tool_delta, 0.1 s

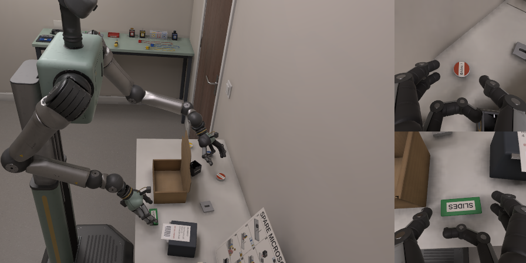R -74 1115 934, 64 76 9, 15 -2 -99, 103, tips 0 -59 145, 23 61 146, 0 61 146, -23 -21 119. L 227 1059 1269, 55 69 -47, -67 3 -74, 68, tips 0 43 145, 23 -43 147, 0 -43 147, -23 22 97. Base. Camera 1158, 7 58 81, 99 -12 0

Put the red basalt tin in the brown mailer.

R500500499500500500499t500500500i500500500m500500500r500499495 L497501539501499500501t500501500i500500500m500500500r500500500 B500500500
